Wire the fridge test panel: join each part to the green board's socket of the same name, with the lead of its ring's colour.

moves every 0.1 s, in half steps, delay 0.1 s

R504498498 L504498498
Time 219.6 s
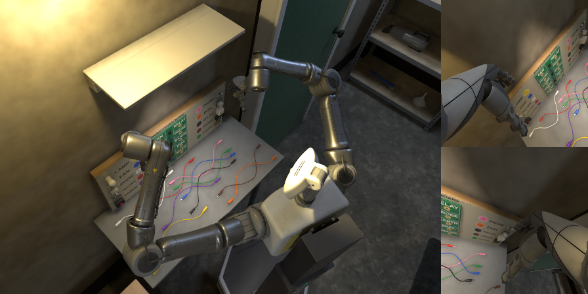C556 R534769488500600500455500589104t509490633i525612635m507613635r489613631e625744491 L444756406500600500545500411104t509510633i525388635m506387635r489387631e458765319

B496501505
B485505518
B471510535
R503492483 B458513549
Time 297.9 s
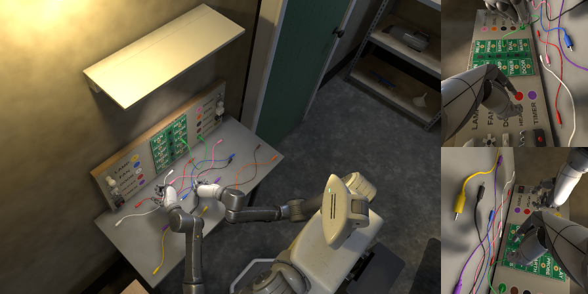C556 R496850427479552583402493479015t515528634i517572636m507547580r489543571e613855398 L448840405420553528480520404015t515471634i517427635m507453580r489457571e502842287

R430500512502512492500e410444561 L430520442486478503500
R429498537500506496500e422436577 L432520443486478503500
R428498557499502497500e433438565 L429520444485478505500
R432498567e443448541 L429518444485478505500
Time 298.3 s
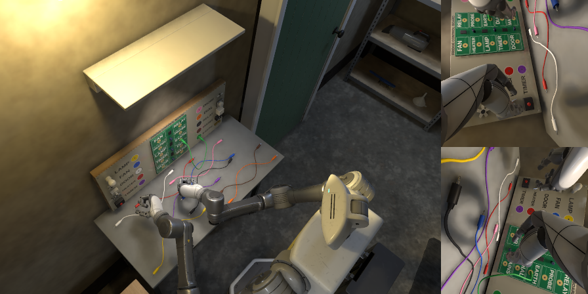C556 R481850431490550586401500488015t515528634i517572636m507547580r489543571e594844409 L431845391416553510495510401015t515471634i517427635m507453580r489457571e500840283

R457496544 L430518442488478504500
R486496515 L433518444489480503500
L458510461492486502500
hold
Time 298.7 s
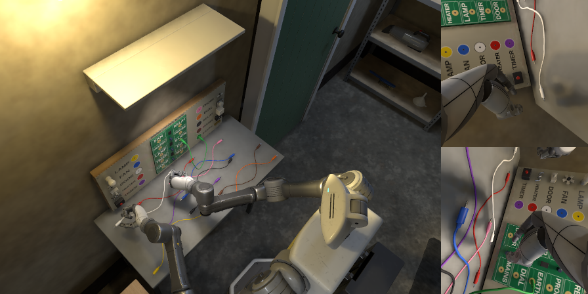C556 R472850439490550586401500488015t515528634i517572636m507547580r489543571e586836414 L416850379415551492510501401015t515471634i517427635m507453580r489457571e498838282

hold
hold
hold
hold
R503498502
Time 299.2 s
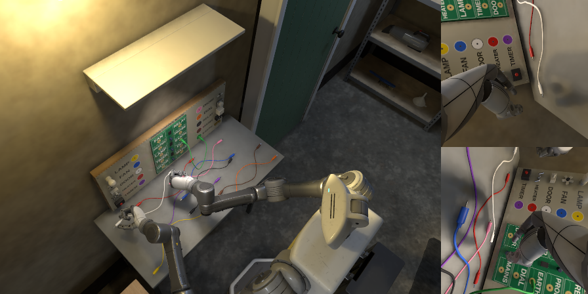C556 R472850439489551586401500488015t515528634i517572636m507547580r489543571e586837415 L415850378414551491511500401015t515471634i517427635m507453580r489457571e498838282

R505498503 L505496503
hold
hold
hold
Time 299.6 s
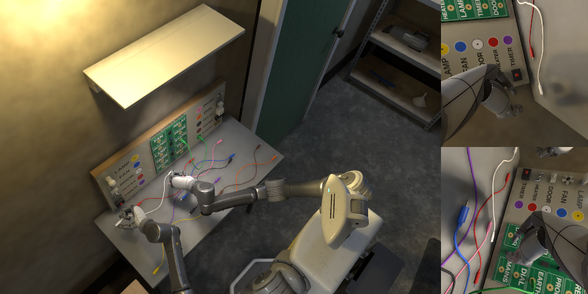C556 R473850439489551586401500487015t515528634i517572636m507547580r489543571e587837415 L415850378414551491511500401015t515471634i517427635m507453580r489457571e498838282

R482520519500502500500 L489520510
R460544539 L478546522
R451554547500502500500 L472556527
R454554545e453454509 L475556527499498502500
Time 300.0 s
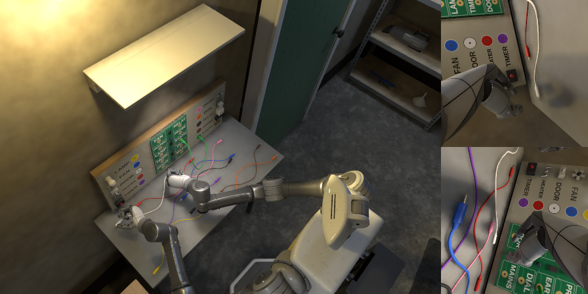C556 R467857444491550586401500489015t515528634i517572636m507547580r489543571e583834414 L412856381415551490511500401015t515471634i517427635m507453580r489457571e498839285

R465550535499502502500e458454512 L482552519
R480546525e464462506 L490546513
R491538511e476474504 L497538505
R500528504e484482504 L502530501
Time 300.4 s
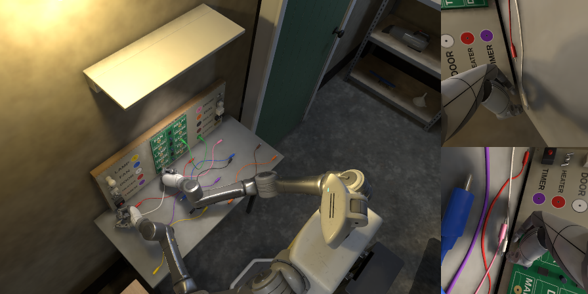C556 R460868451492550586400500491015t515528634i517572636m507547580r489543571e575826416 L407868385414550489512500401015t515471634i517427635m507453580r489457571e501841293

R503520502e490488501 L503520499
R502510501e491490499 L503510499
R503504499e492494498 L503504499
R504502500
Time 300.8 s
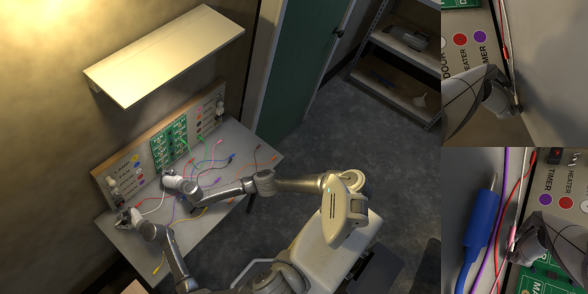C556 R459872452492550586400500490015t515528634i516572635m507547580r489543571e573824417 L408872385414550489512500401015t515471634i516427635m507453580r489457571e503843295

Ri500501500
Rt501503500i500498500 Lt500497500i500501500
Rt501506500i500495500 Lt501494500i500504500
hold
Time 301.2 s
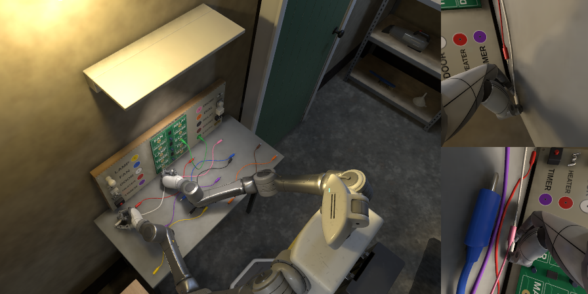C556 R460872451491550586400499490014t515529635i516572635m507547580r489543571e573823417 L408872385414550490512500401014t515471634i516427635m507453580r489457571e503843295

Rt501506500i501494500 Lt501494500i500505500
Rt501506500i501493500 Lt501493499i500505500
Rt501507500i501493500 Lt501493499i500505500
Rt501508499i501492499 Lt501493499i501506500
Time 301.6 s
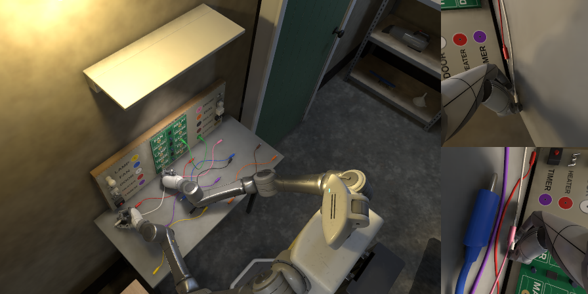C556 R459872451491550586400500490008t516533635i516567636m507547580r489543571e573823417 L408872385414550489512500401008t516467635i516431636m507453580r489457571e503843295

Rt501508499i501491499 Li501507500
Rt501509499i501492499 Lt501494500i501507500
Rt501504499i501496499 Lt501494500
Rt501511496i502490496m500500499r500500499 Lt501492498i502510497r500500499
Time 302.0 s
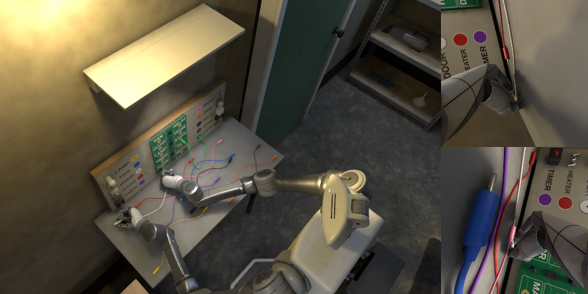C556 R459871451491550586400500490002t516537636i517562637m507547580r489543571e573823417 L408872385414550490512500401003t516463635i517435637m507453580r489457571e503843295

Rt502518493i503483493m500500497r500500497 Lt502485494i503516493m500500497r500500497
R503502502t502523491i504478491m500500496 Lt502479491i504521491
R504496500t502522492r500500497 L501496498t502479492m500500496r500500497
R504488500t502521492m500500497r500500497 L504488498t502479492m500500497r500500497
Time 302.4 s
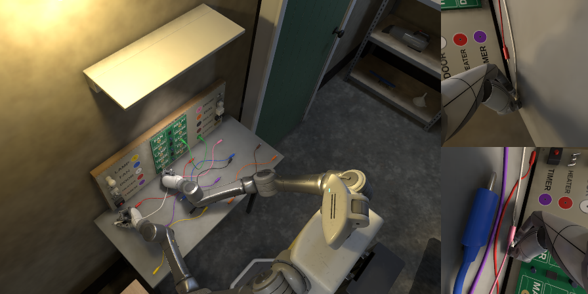C556 R459871452491550586400500490000t517538634i517561636m507547577r489543569e573823417 L407871385414550490512500401000t517462634i518439635m507453577r489457568e503843296

R507474497t502518494i503483493m500500497r500500497 L507474497t502479493m500500497r500500497
R511460493t501512496i502489496m500500497r500500497 L509460493t501485495i501513495m500500497r500500497
R515450490t501510497i502491497m500500497r500501497 L512448491t501490497i500508498m500500497r500499497
R516444489499498502500t501511497m500500497r500501497 L519444492500502500500t501490497m500500497r500499497
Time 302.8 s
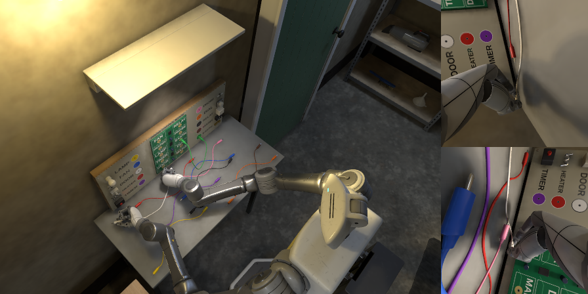C556 R461866451491551586400500490000t516538635i517561636m507547573r489544565e575824420 L408866384414550489512500401000t517462634i517439635m507453573r489457565e501842293

R521442485498494503500t501512497i501490497m500500497r500501497 L526442495504508498500t501490497m500500497r500499497
R525442482499492506500t501515496i501488496m500500497 L533440496508512498500t501490497m500500497r500499498
R528444480497488510500t502517495i502486495m500501497r500501498e536504540 L539442500511516497500t501489496i502510496m500500497r500499498
R531448479495482513500t502518494i503484494 L548446505514522497500t501487496i502512496m500499498r500498499
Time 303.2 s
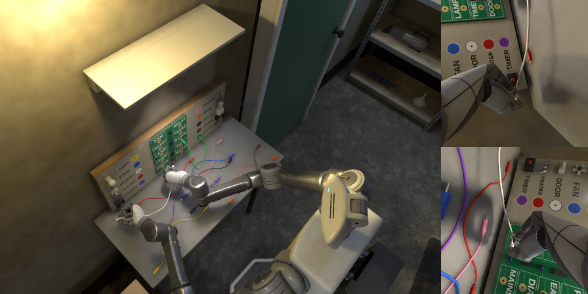C556 R464854447485552584401496485000t516538635i517561636m507547570r489545562e581825426 L414854384414552497506504400000t516462634i517438636m507453570r489455561e498839286

R534452478495478516500t502520493i503482493r500502499 L555450510516526496500t502485495i503514495m500499498
R536454479494476518500t502522492i503480492m500501499 L558452512518530497500t502482494i502515494
R536454479493476519500t502522492 L559452514519532495500t502481493i502517493
R535456477493476519500t502522492 L559454514519532495500t503479492i503519492
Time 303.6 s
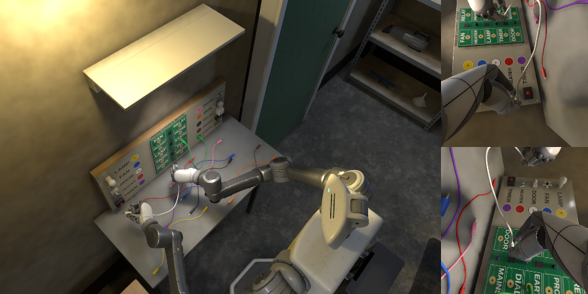C556 R471843442465553578406484469000t516538635i517560636m507549568r489547560e592827436 L426843387418553521486516402000t516462634i517439635m507452568r489453561e496835275

R534456478493474519500t502522492 L557456513519530495500t503479492
R534456478493474519500t502522492 L556454515520530493500t502479492
R536458479493474519500t502522492 L558454516522532494500t503479492
R534458478493474519500t502522492 L557454513521532496500t503479492
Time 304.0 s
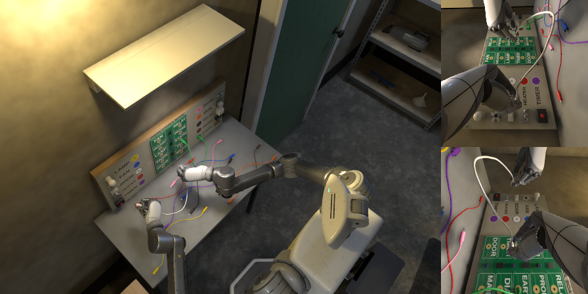C556 R477834436444550566417469454000t516538635i517560636m507549568r489547560e605829443 L438833391427551546466531411000t517461634i518439635m507452568r489453561e493829266

R533456480491474518500t502522492 L557456513519532495500t503479492
R533456480491476518500t502522492 L556456515519532495500t503479492
R535458481493476519500t502522492 L554456516519532495500
R532460482494476518500t502522492 L552458515519530495500
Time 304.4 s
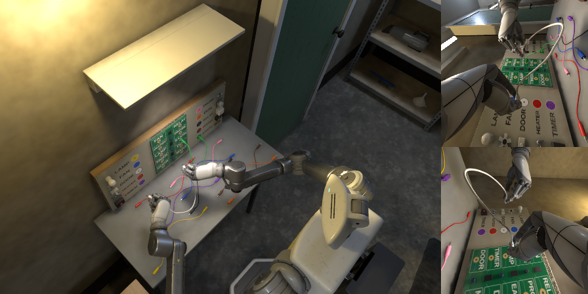C556 R483824431427545551432456442000t516538635i517560636m507549568r489547560e616829448 L451824395442545568448544427000t517461634i518439635m507452568r489453561e489820259

R521476489496484511500t502522492 L534472509514518497500
Rt502522492 L512488503505508499500
R501498498t502519493i503483493 Lt503482493i502515494
Rt501513496i502489496 Lt503488496i501509497r500500499
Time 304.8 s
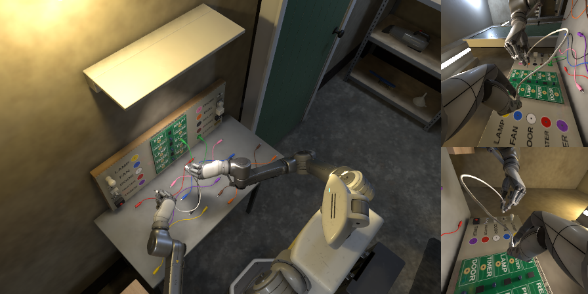C556 R486820429419541543441450437000t516538635i517560636m507549568r489547560e622830449 L457819397451541577441550437000t517461634i518439635m507452568r489453561e485815258

Rt501510497i502491497 Lt502490497i500507498
Rt501511497
Rt501511497 Li501509497
Rt501511497
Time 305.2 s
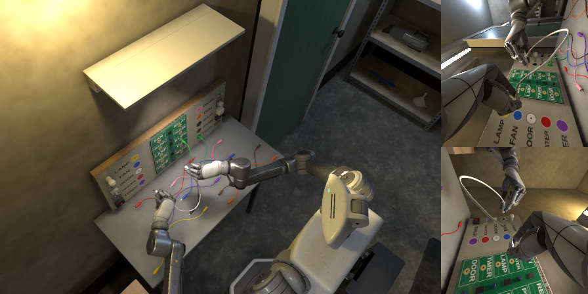C556 R486820428419541543441450437001t516538635i518561636m507549568r489547560e621830448 L457819397452540578441550437000t517461634i517438636m507452568r489453560e485814258

hold
hold
R491530507510496492500 L495506516489504510500
R478560513517492482500 L486514527480510518500
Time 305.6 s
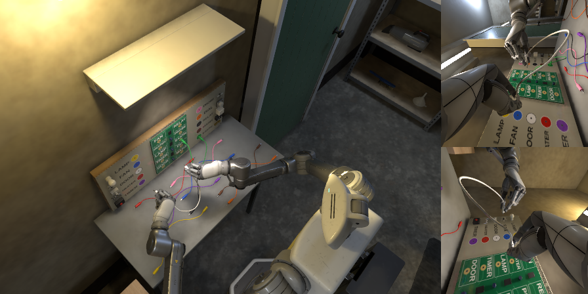C556 R485821428420541543441451436001t516538635i518561636m507549568r489547560e621830448 L457820397452541577440549437001t517462634i517438636m507452568r489453560e485814258

R472572520522490478500t502512496i501490496 L479518532478512522500t503489497
R474572520522490478500t502514495i501488495 L480516530479512520500t503487496i502511496
R476568516522490478500t502517495i502486495 L482514526477512519500t503484495i502513495
R476566516520492479500t503518494i503484494 L483514525476512521500t503483494i502515494
